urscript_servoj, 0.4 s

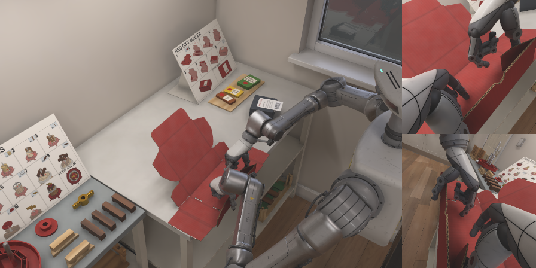R joints 52 49 -72 114 62 -43 15, 550 -58 41, -11 8 -99, 46 89 2, 24, tips 15 22 122, 17 79 123, 7 47 80, -11 43 72. L joints 24 31 -49 121 23 -79 52, 521 65 22, -14 -15 -98, -95 31 9, 52, tips 11 -3 134, 17 -95 136, 7 -47 81, -11 -43 71. Torso joints 763. Base. Camera -31 1006 1257, 45 -62 -64, -81 -59 1
servoj([0.9040, 0.8569, -1.2604, 1.9874, 1.0835, -0.7514, 0.2650]) # right
rq_move(195) # right
set_thumb([0.015, 0.022, 0.122]) # right
set_index([0.017, 0.079, 0.123]) # right
set_middle([0.007, 0.047, 0.080]) # right
set_ring([-0.011, 0.043, 0.072]) # right
servoj([0.4266, 0.5439, -0.8553, 2.1158, 0.4019, -1.3871, 0.9082]) # left
rq_move(128) # left
set_thumb([0.011, -0.003, 0.134]) # left
set_index([0.017, -0.095, 0.136]) # left
set_middle([0.007, -0.047, 0.081]) # left
set_ring([-0.011, -0.043, 0.071]) # left
set_torso([0.763])
set_base([0.000, 0.000, 0.0000])

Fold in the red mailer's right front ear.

servoj([0.8892, 0.8198, -1.2474, 2.0087, 0.9977, -0.8581, 0.4769]) # right
rq_move(197) # right
set_thumb([0.015, 0.023, 0.122]) # right
set_index([0.017, 0.078, 0.123]) # right
set_middle([0.007, 0.047, 0.081]) # right
servoj([0.4377, 0.5371, -0.8591, 2.0812, 0.4408, -1.3998, 0.9031]) # left
rq_move(112) # left
set_index([0.015, -0.109, 0.134]) # left
set_middle([0.006, -0.047, 0.080]) # left
set_torso([0.762])
set_base([0.000, 0.000, 0.0001])
